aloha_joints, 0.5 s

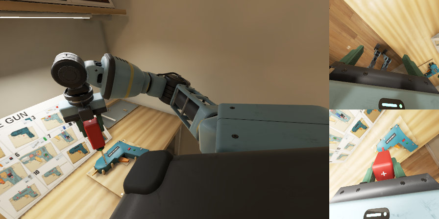R joints 107 57 -62 107 87 -110 87, 490 -329 229, 5 -4 -100, -63 -77 0, 42. L joints 126 48 -68 106 -75 115 -93, 456 252 330, 0 0 -100, 41 -91 0, 110. Torso joints 398. Base. Head -70 34. Camera 148 -84 542, 28 -78 -55, -94 -34 0
[2.206, 0.843, -1.186, 1.849, -1.309, 2.013, -1.632, 1.00, 1.876, 0.998, -1.076, 1.874, 1.513, -1.927, 1.514, 0.38, 0.398, 0.000, 0.000, 0.000, -1.226, 0.585]

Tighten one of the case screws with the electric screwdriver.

[2.208, 0.843, -1.185, 1.850, -1.307, 2.014, -1.631, 1.00, 1.938, 1.013, -1.146, 1.875, 1.542, -1.896, 1.465, 0.29, 0.398, 0.000, 0.000, 0.000, -1.225, 0.585]
